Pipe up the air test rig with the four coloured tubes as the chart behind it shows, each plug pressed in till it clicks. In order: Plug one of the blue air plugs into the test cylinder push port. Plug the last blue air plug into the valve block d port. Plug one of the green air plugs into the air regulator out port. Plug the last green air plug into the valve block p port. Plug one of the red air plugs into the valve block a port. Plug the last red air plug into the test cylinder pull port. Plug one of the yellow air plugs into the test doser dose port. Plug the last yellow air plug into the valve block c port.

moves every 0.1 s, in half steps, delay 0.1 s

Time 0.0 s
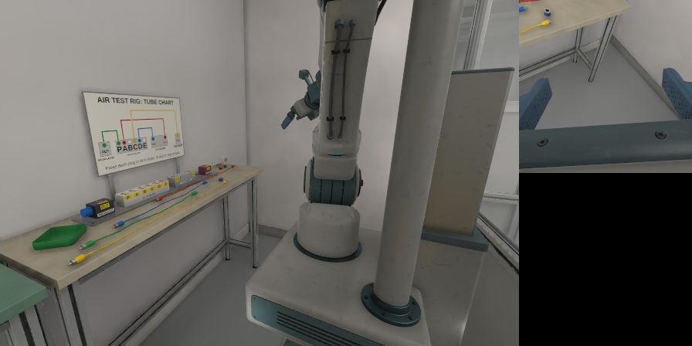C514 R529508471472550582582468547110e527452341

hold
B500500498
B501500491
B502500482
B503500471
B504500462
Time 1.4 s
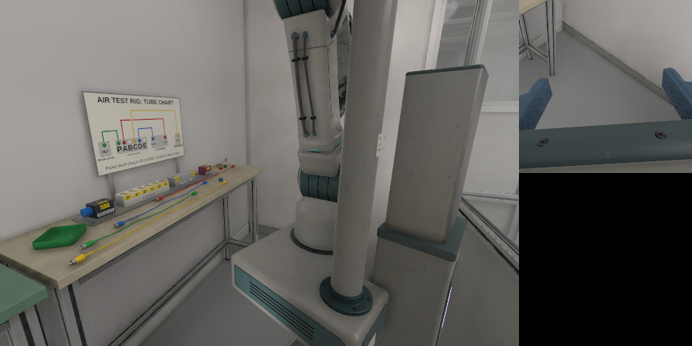C514 R559508476502550587593468517110e513452354

B509499412
R502500501 B510499410
B510499410
B509499411
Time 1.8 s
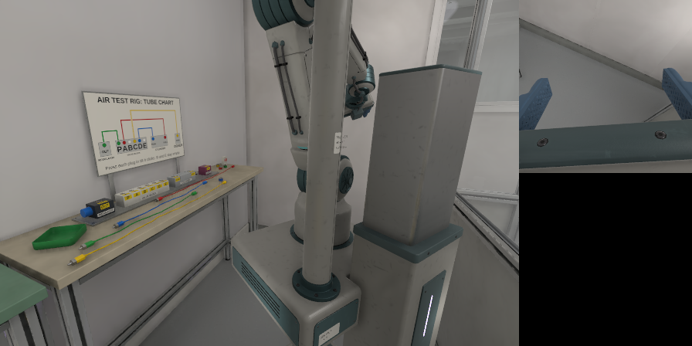C514 R581508473523550584594468494110e507452366

B509499414
B509499417
B508499422
B507499427
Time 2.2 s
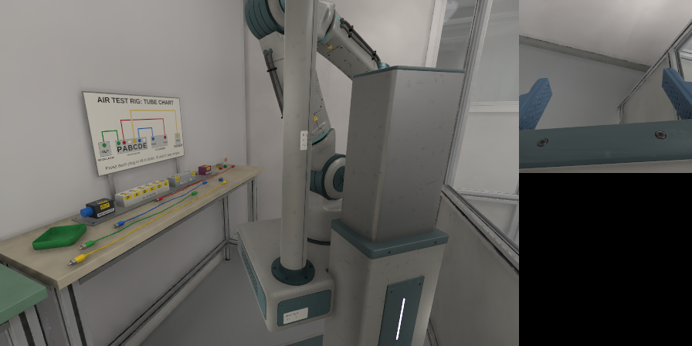C514 R599508466540550577591468474110e503452379

R500500498 B507499433
B507499440
R498500502 B506499447
B505499456
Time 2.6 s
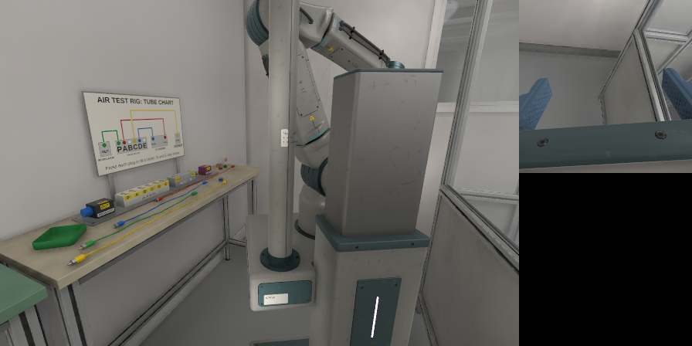C514 R615508455556550566583468454110e503452389

B503500465
B502500474
R500500500 B502500483
R498500501 B502500491
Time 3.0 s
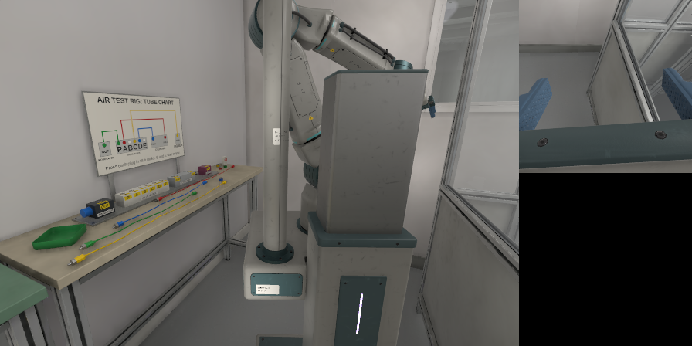C514 R622508448563550560578468446110e503452395

B506500498
B517500501
B532500502
B545500502
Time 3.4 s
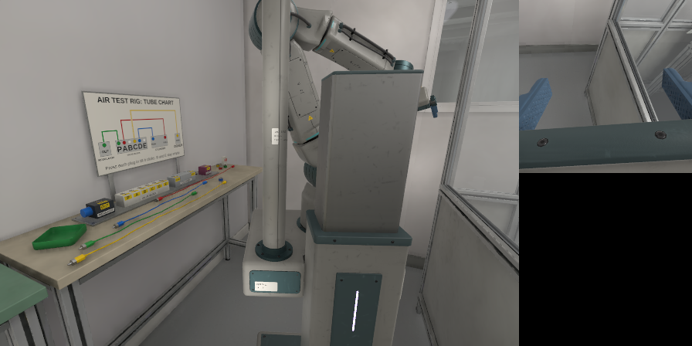C514 R623508449564549559577468444110e503452398

B556500502
B563500502
B567500502
B566500502
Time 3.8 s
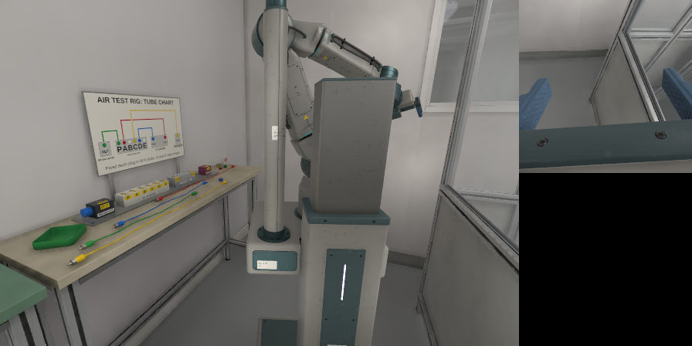C514 R624508470564550559577468444110e504452419

B563500502
B556500501
B547500501
B535500500
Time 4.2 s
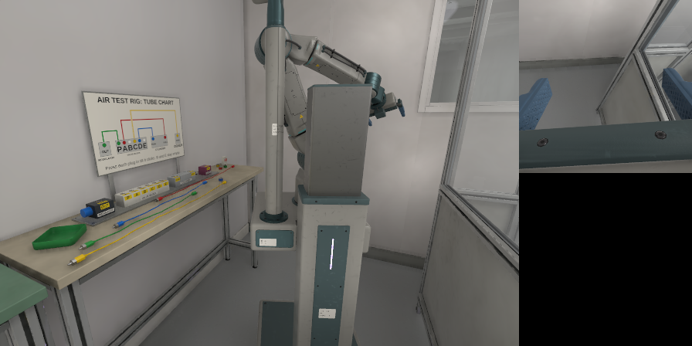C514 R625508497563550559577468445110e506452444

B521500500
B508500501
B502500506
B501500513
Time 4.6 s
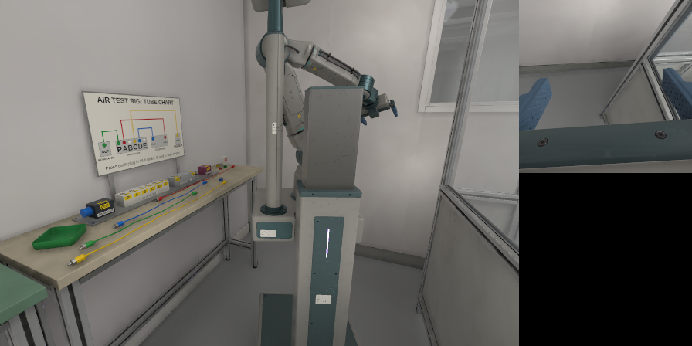C514 R626508507563550559577468445110e506452454

B503500523
B504500533
R500500500 B506500543
B507500551
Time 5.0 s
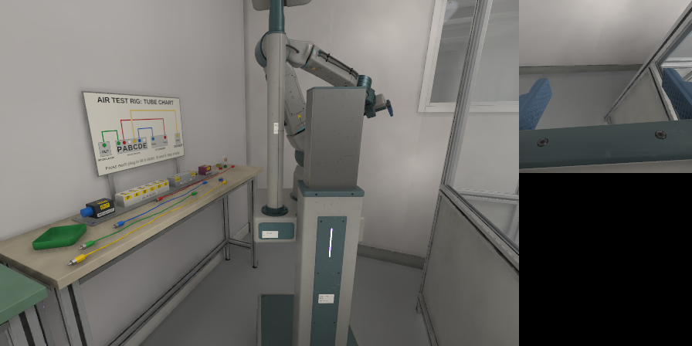C514 R622508512560550563580468449110e506452453

R499500502 B508501559
B508501566
B509501572
B510501577
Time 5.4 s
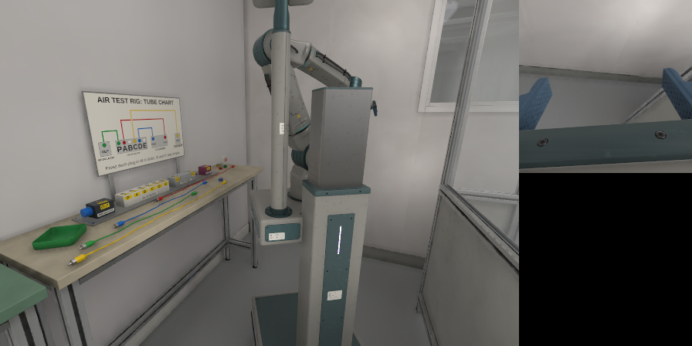C514 R611508527549550572587468463110e505452450

B511501582
R500500502 B512501586
B512501588
B512501590
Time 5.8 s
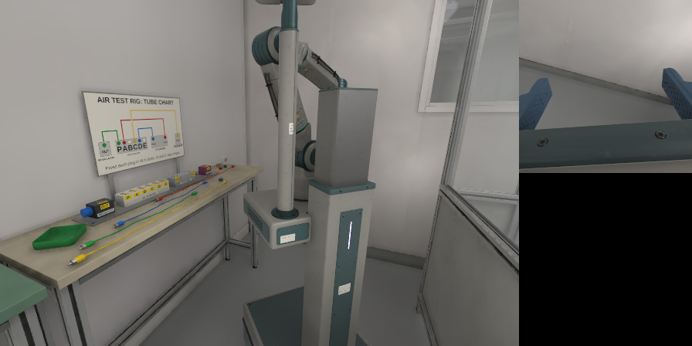C514 R594508541535550580592468480110e505452445

B511501590
B511501590
B512501588
B512501586
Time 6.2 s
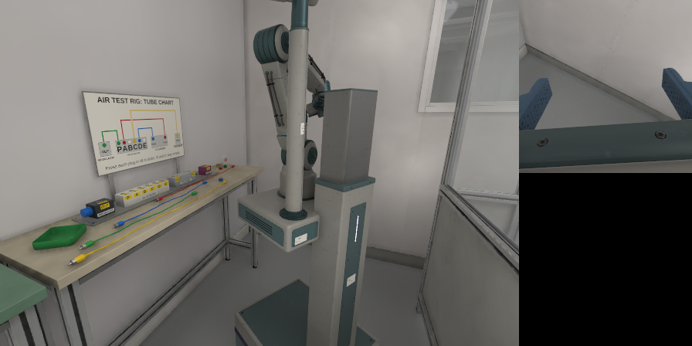C514 R565508556511550586594468506110e506452440

B511501583
B510501579
R501500498 B509501573
B509501566
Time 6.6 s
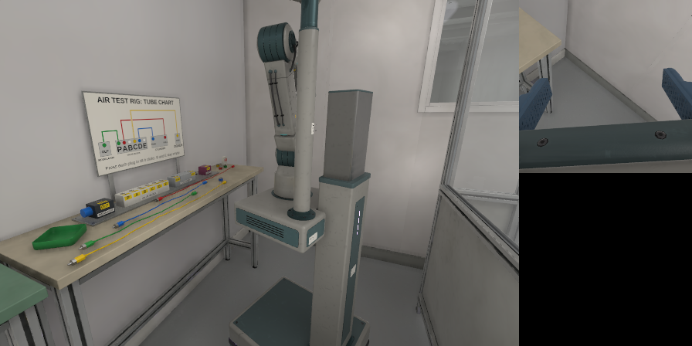C514 R539508562491550586590468528110e508452436

B508501559
B507501552
B506501543
B505501535
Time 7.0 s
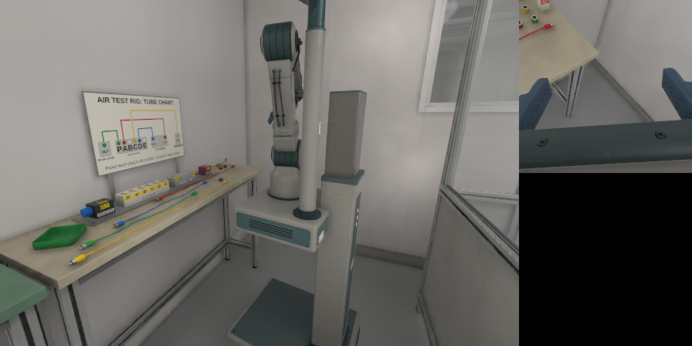C514 R521508563478550584585468542110e511452433

R501500501 B503501526
B502501517
R503500500
hold
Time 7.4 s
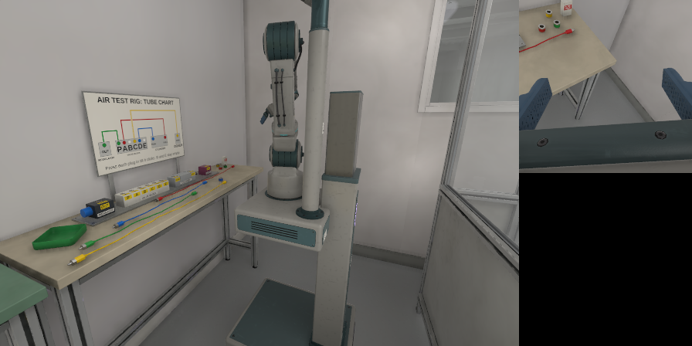C514 R510508562470550581581468550110e512452432

hold
hold
hold
R487508498499494493460 B500500500
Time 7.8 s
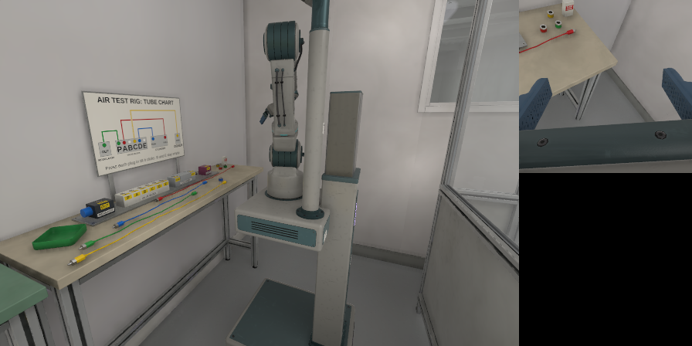C514 R509508562470550581580468550110e512452432

R475518496499488487460
R461528495498480480460
R454532494497476476460
R447536492496474472460
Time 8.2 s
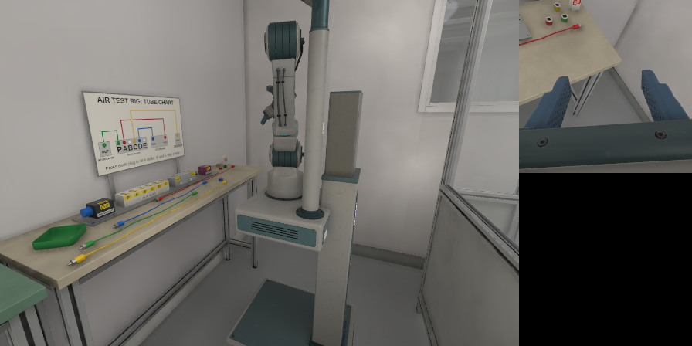C514 R505511561468553579574462556068e513452432

R445538491497474470485
R444538489497472470500
R445538491497472470500
R444538492497472470500
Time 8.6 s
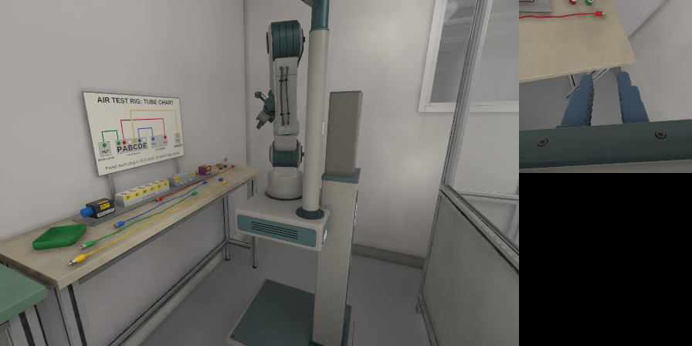C514 R494519559465561571553450569023e514450435

R444538492497472470500
R442538490496472471500
R445538491496474471500
R445540491497472470500
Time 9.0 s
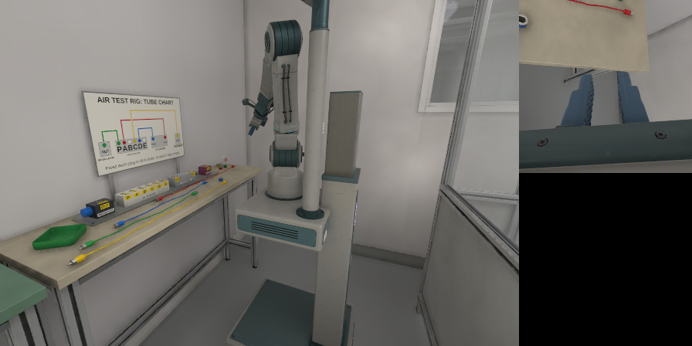C514 R484526558466569564530443577023e513448441

R444538492497472470500
R444538492497472470500
R444538492496474471500
R445538491496472471500
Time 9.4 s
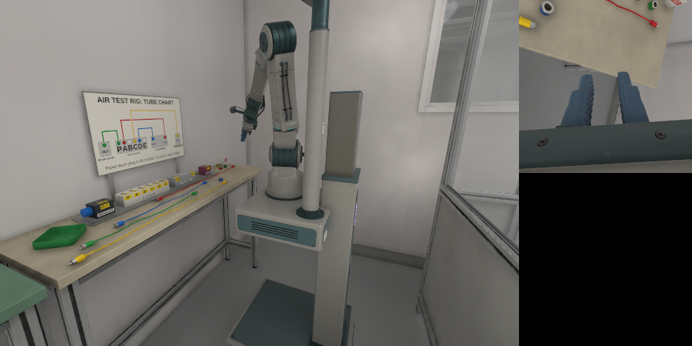C514 R473533556469577556503442581023e509447448

R445538491496472471500
R444538492497472470500e456502535
R442538490497474470500
R442540490497472470500
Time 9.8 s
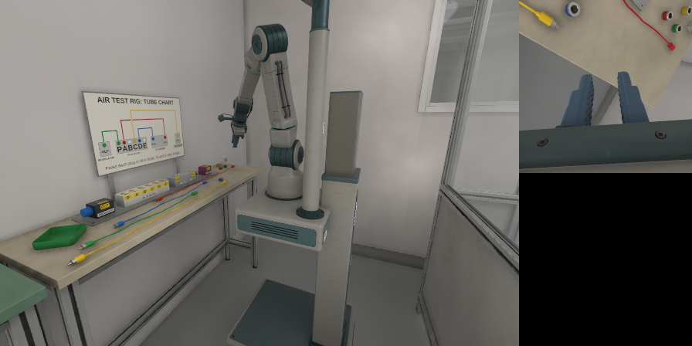C514 R460542553477584548472447580023e502446456

R444538489497472470500
R444538492497472470500
R441538489497472470500
R442540490496472471500
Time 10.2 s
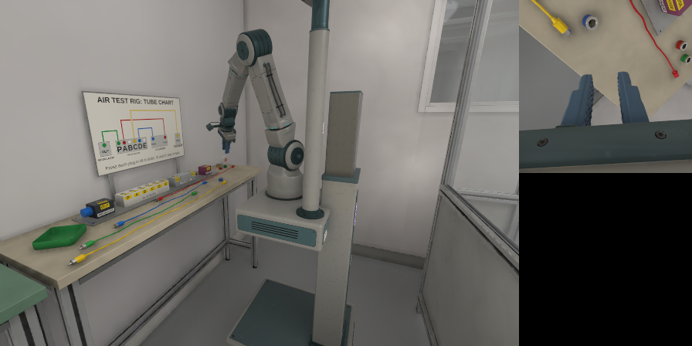C514 R449550551487589544447456573023e489449460

R444538489496472471500
R444538489496472471500
R444540489497472470500
R445540491497472470500
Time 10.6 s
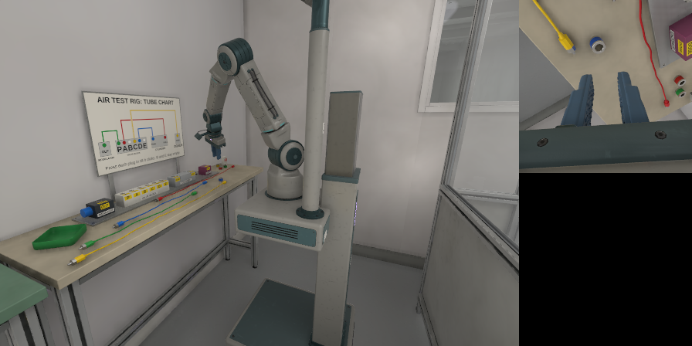C514 R437558549497592540426471561023e474456461

R444538492496472471500
R447536492496474471500
R451534494495476474500
R458528493498482480500
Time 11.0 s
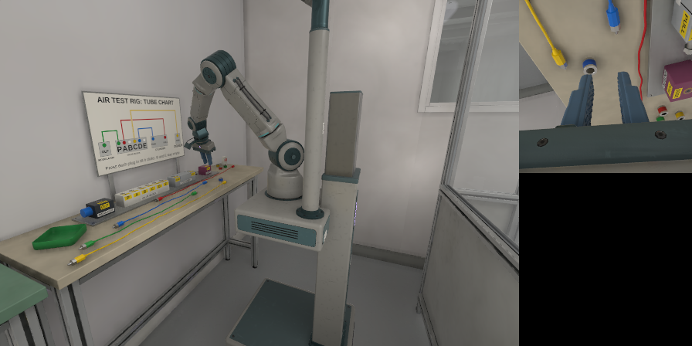C514 R427565547507592538413487548023e460466461

R468522494499486487500
R480512496
hold
R500498500500500500500
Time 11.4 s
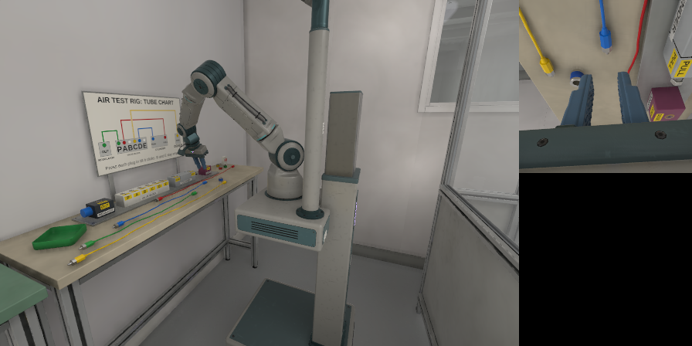C514 R419571546515591539407500537023e453472460

hold
R500500500
R501512504
R504532510
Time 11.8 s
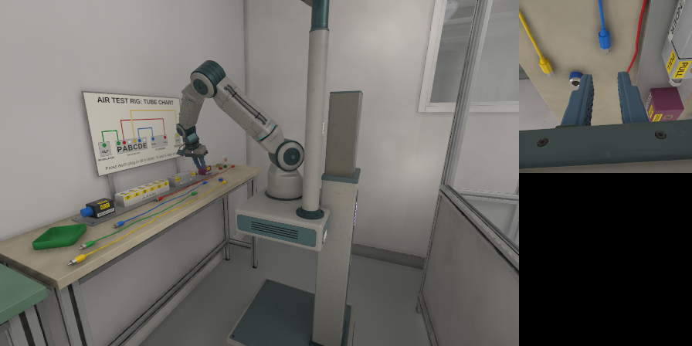C514 R419570546515591539407500537023e453473460

R506556516e468534510
R508574520e456550508
R508574517499498499500e457552509
R507564513e467544508
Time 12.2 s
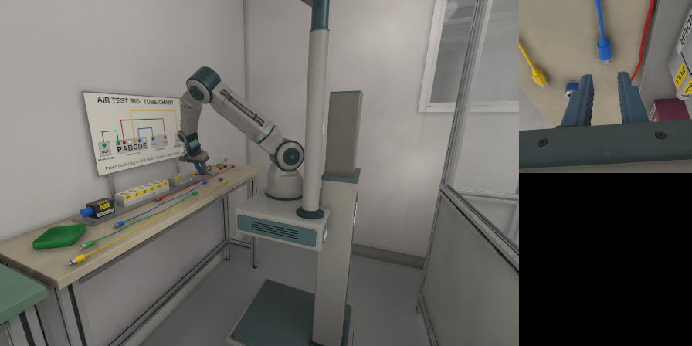C514 R420578548515591539407500537023e447479462

R504546507e476534503
R501534501e482528498
R500520500e489518497
R500510500
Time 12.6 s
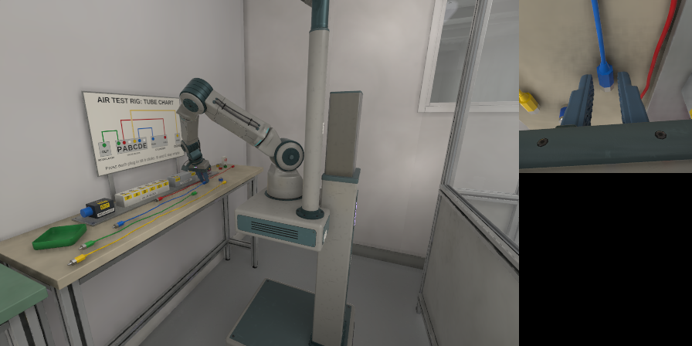C514 R421590550515591538407501536023e441486463

hold
hold
R500500500500500500477
hold
hold
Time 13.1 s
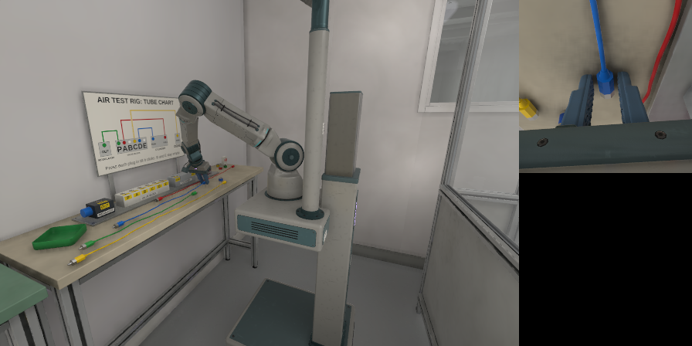C514 R421592550515591538407501536023e441488463

hold
R500488500
R496470498500502503500
R493456498494504508500
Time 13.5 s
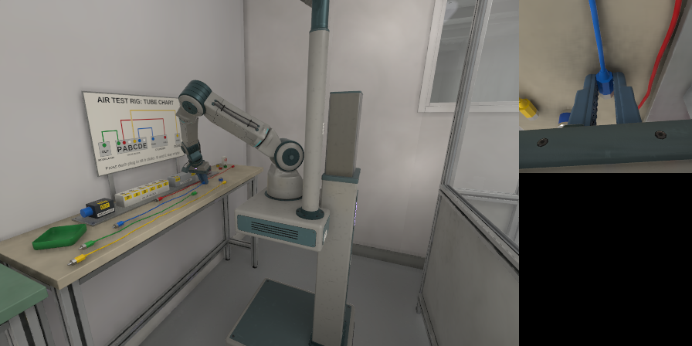C514 R421592550515591538407501536015e441487462

R492452497485510516500
R494454500479514522500e534450531
R494456497476516524500e531456531
R492460494476516527500e529464528
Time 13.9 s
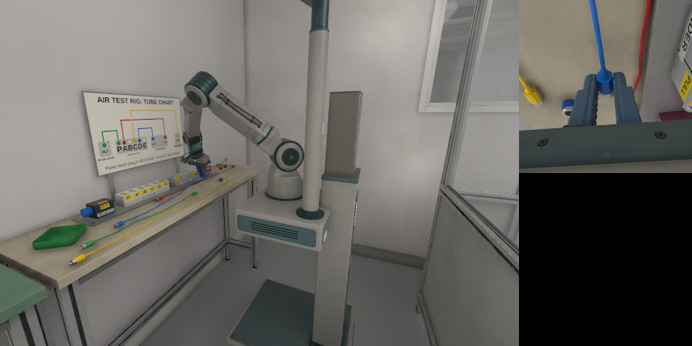C514 R420582550508595530409495542015e446479466

R490460495476516527500e527468527
R489462494476516527500e524474524
R488462492476516527500e522478521
R485464489475516529500e519484518
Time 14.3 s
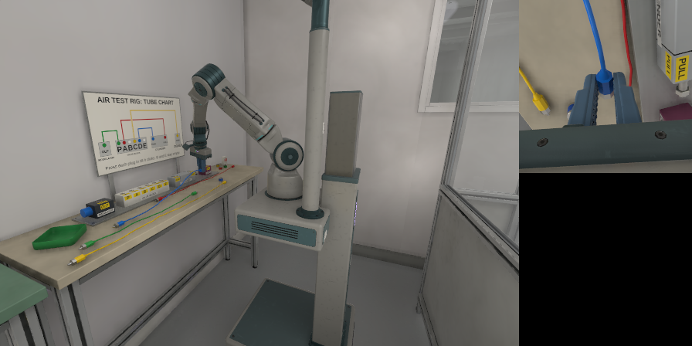C514 R418574549493599514416487553015e452473471

R482464486475516529500e514486515
R479468484475516526500e511490512
R477472481475516526500e505494509
R475476479476516527500e503500506
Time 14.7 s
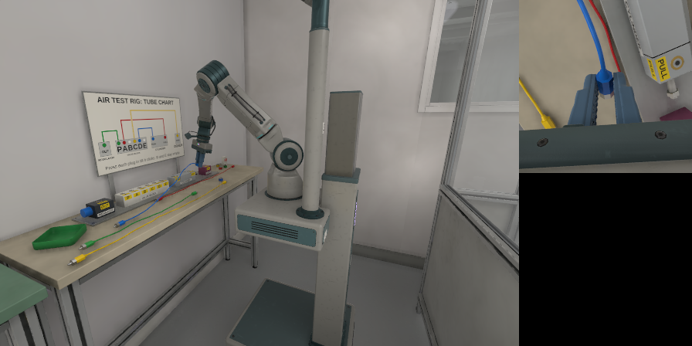C514 R415568547477597500425482563015e455470474

R473478479476516527500e505496509
R470482476476516527500e505496512
R470486476476516527500e500500508
R469490475476516527500e490508504
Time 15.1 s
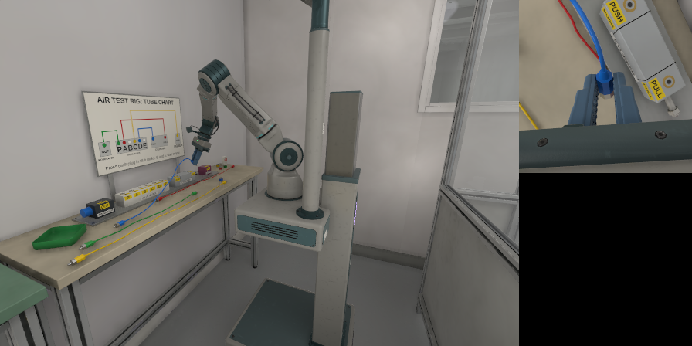C514 R409562542457589486437481576015e456469475

R467492476476516527500e486514502
R464490479475516529500e483518502
R464492481475516529500e480522502
R461492484476516527500e476526503
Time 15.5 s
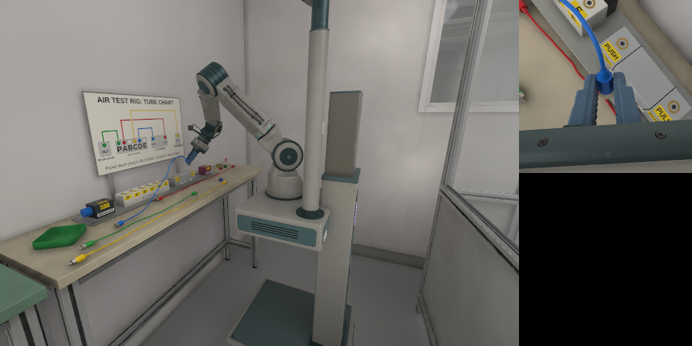C514 R402561537439576478450485585015e453472476

R461494490476516527500e473530503
R459494494476516527500e471534507
R459496500476516527500e468538510
R457504504478514526500e463548510
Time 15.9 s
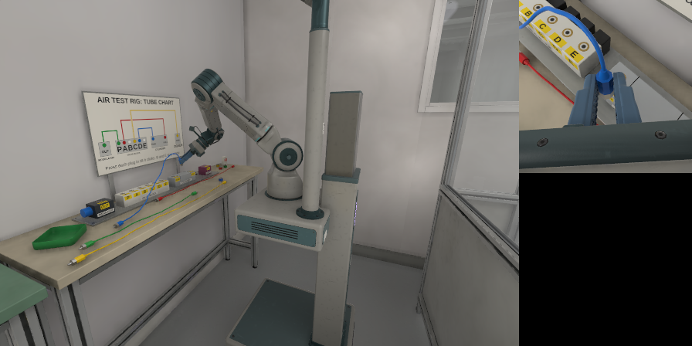C514 R394559534424559474462492592015e448477476

R452518506481514523500e457562509
R456530508485510516500e460564507
R469536507493506510500e463562501
R484530506e472548499
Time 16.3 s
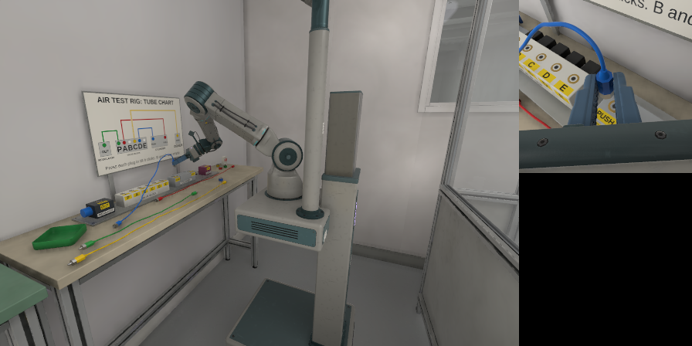C514 R385562535414543474471500596015e440488478

R493518501e485526498
Re496508498
hold
hold
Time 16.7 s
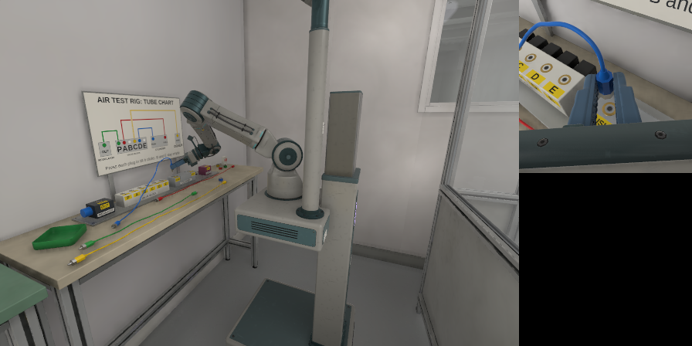C514 R383566536412541475472500596015e436495477

hold
hold
hold
hold
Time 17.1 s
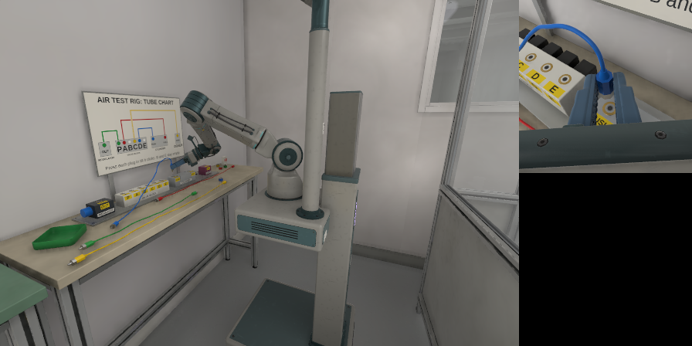C514 R383566536413541475472500596015e436495477

hold
hold
hold
hold
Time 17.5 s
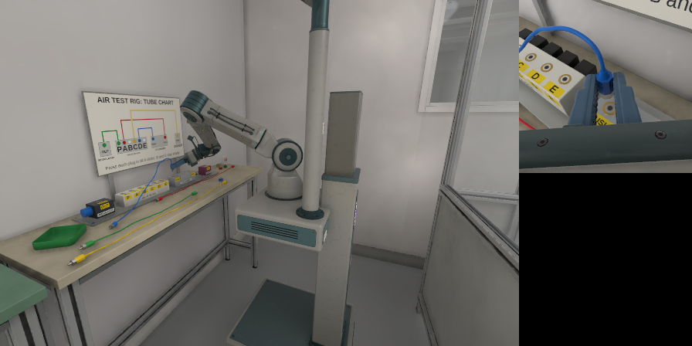C514 R383566536413541475472500596015e436495477

hold
hold
R501504501
R501508501
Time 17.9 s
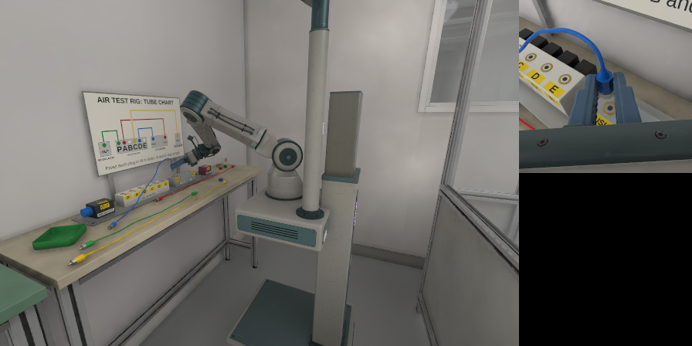C514 R383566536413541475472500596015e436495477

R503512503
R501512501
R501512501
R501512501
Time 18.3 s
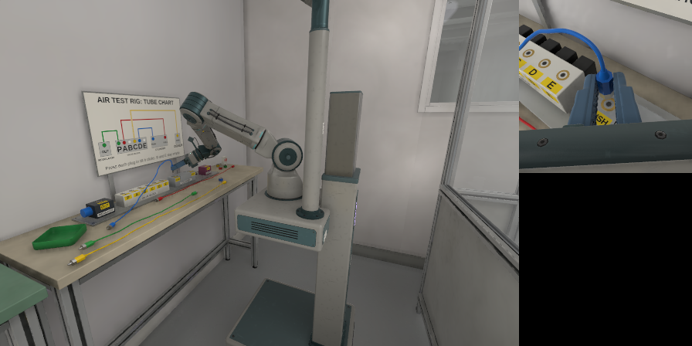C514 R383568536413541475472500596015e436496478

R503512503
R501510501
R497510500
R496510498
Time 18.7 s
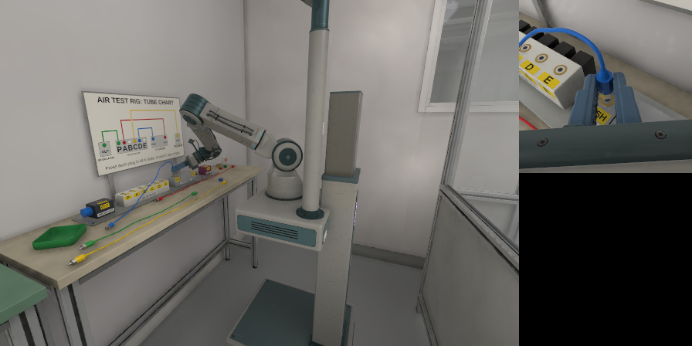C514 R383571537413541475472500596015e435497479

R496512498
R496510498
R497510500
R500512500
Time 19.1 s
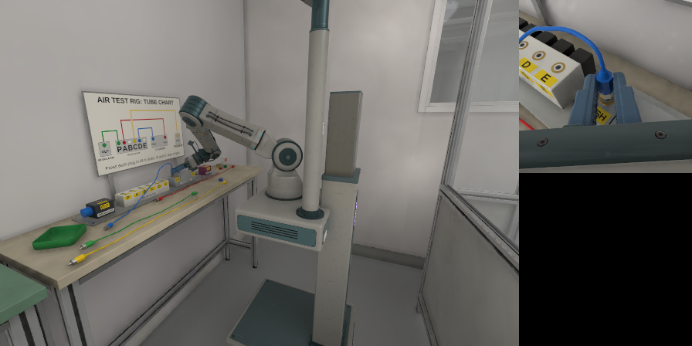C514 R383573536413541475472500596015e434499479

R500516500
R500518500
R500522500
R500524500
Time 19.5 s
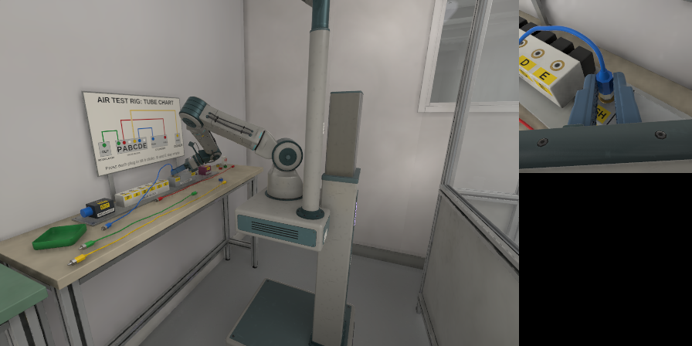C514 R383574536412540475472500596015e434500480

R500526500
R500526500
R500530500
R499502501500500497500
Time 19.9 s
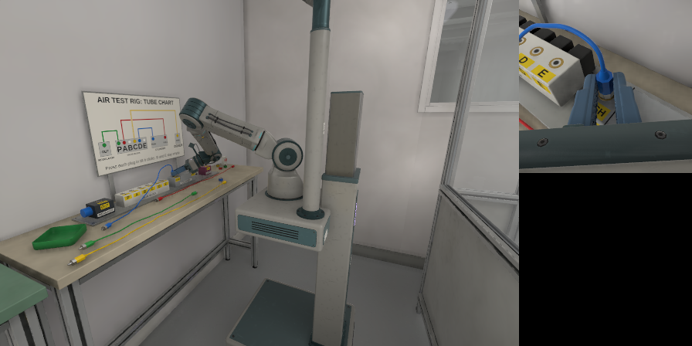C514 R383575536411539475472500596015e434501480

R499502501500500494500
hold
hold
hold
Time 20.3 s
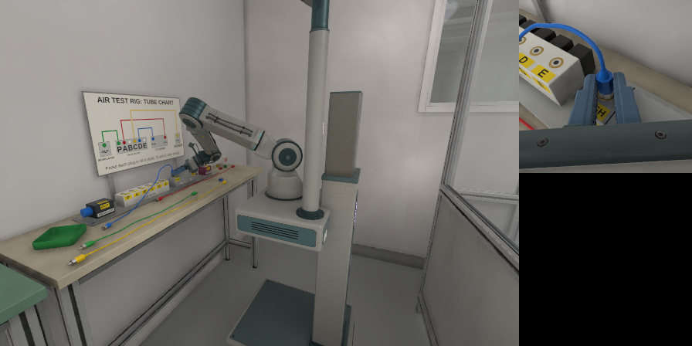C514 R383575536412540474472500596015e434501480

hold
R500500500500500497500
R500498500
hold
hold
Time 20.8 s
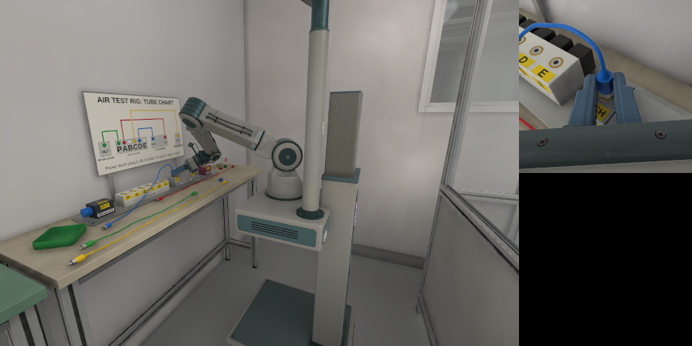C514 R383575536413541474472500596015e434500480

hold
R500496500500500500510
R500496500500500500508
hold
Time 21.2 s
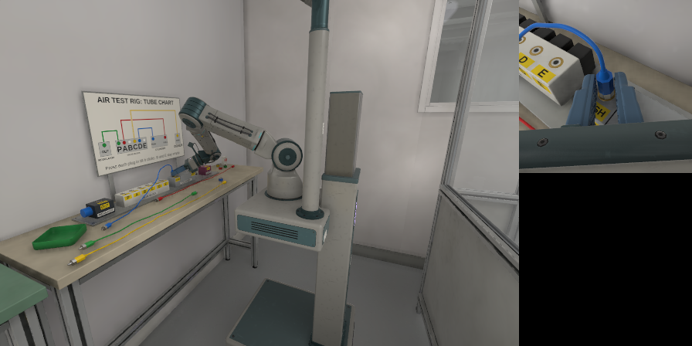C514 R383574537413541474472500596025e434500480

R500502500
Re503494506
Re511480515
Re517470522
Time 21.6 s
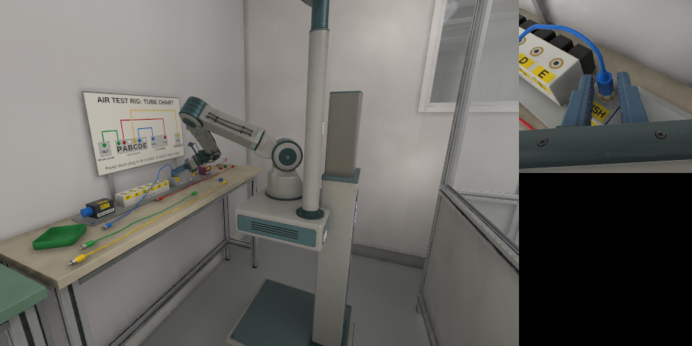C514 R383574536413542474472501596023e434500480

R508496503500502500500e519470521
R528488507499506499500e510482502
R549476509496512496500e501494477
R568460503492520494500e501488453
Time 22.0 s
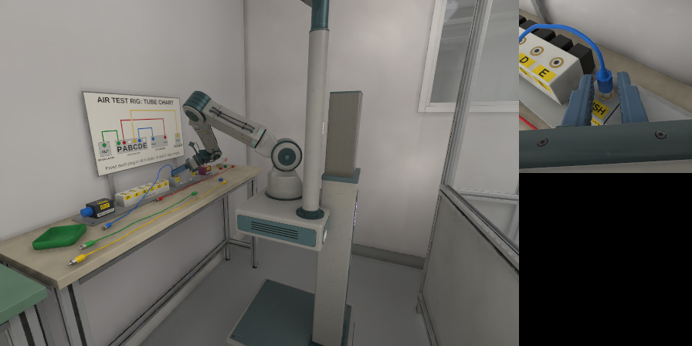C514 R384574537412541475473500596023e437494483

R568448489488528492500e517460438
R555440463488534492500
R535438441486536491500
R519438423486536491500
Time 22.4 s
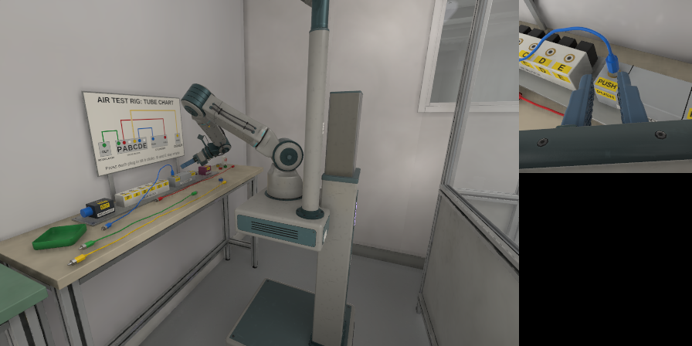C514 R396566537411544486488507599023e441487471

R512440418485536489500
R511440414486536488500
R511442420488534490500e644412403
R510448428489532494500e661410450
